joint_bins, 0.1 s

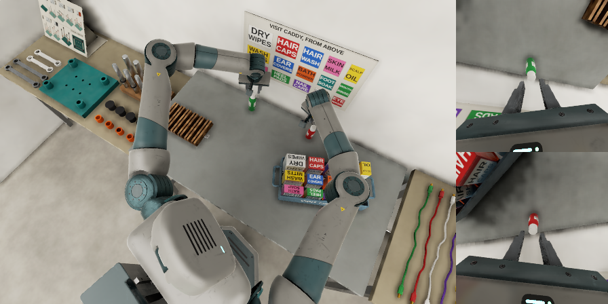R joints 88 -6 -89 51 -110 80 -115, 794 98 919, 34 -4 -94, 11 99 0, 40. L joints 113 47 -124 93 -96 70 84, 710 413 956, 26 21 -94, -63 78 0, 40. Torso joints 674. Base. Camera 116 -85 1890, 27 33 -90, 73 -68 -3

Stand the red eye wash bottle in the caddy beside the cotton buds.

126 128 127 127 127 126 128 74 128 128 128 128 128 128 128 79 128 128 128 128
